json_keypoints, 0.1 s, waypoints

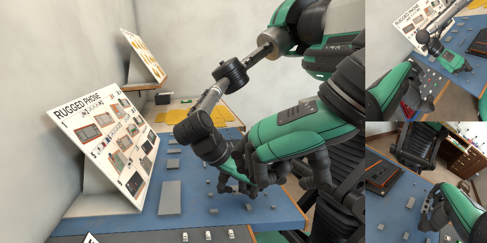R 392 49 20, -4 -12 -99, -95 31 0, 25, tips 16 19 107, 16 74 108, 6 44 67, -10 41 59, -21 41 53. L 427 199 165, -11 -12 -99, -75 66 0, 36, tips 15 -12 112, 15 -82 113, 7 -43 75, -10 -40 66, -21 -39 60. Base. Camera 604 399 349, -22 -92 -32, -96 25 -8
{"right": {"points": [396.4, 63.3, 139.4, 413.4, 41.7, 20.4, 370.2, 55.6, 20.3], "thumb": [16.3, 18.7, 106.9], "index": [16.4, 74.4, 107.6], "middle": [6.1, 43.8, 66.6], "ring": [-9.6, 41.0, 59.1], "little": [-21.4, 41.0, 53.4]}, "left": {"points": [440.0, 213.1, 284.0, 406.3, 217.2, 165.6, 448.1, 180.5, 165.4], "thumb": [15.2, -11.9, 111.9], "index": [15.3, -81.7, 112.7], "middle": [6.5, -43.3, 74.5], "ring": [-9.9, -40.0, 66.0], "little": [-20.9, -39.3, 59.5]}, "base": [0.0, 0.0, 0.000]}

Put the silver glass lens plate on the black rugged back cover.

{"right": {"points": [398.1, 56.6, 148.4, 402.7, 35.5, 29.4, 376.7, 51.4, 29.5], "thumb": [16.2, 19.8, 105.7], "index": [16.9, 70.4, 106.6], "middle": [6.1, 43.8, 66.5], "ring": [-9.7, 40.6, 59.7], "little": [-21.0, 40.6, 53.9]}, "left": {"points": [439.9, 212.8, 283.7, 405.7, 217.4, 165.3, 448.5, 179.8, 165.2], "thumb": [15.4, -11.2, 111.9], "index": [15.3, -81.9, 113.2], "middle": [6.5, -43.3, 74.6], "ring": [-9.9, -40.0, 65.8], "little": [-21.4, -39.3, 58.9]}, "base": [0.1, -0.3, 0.001]}
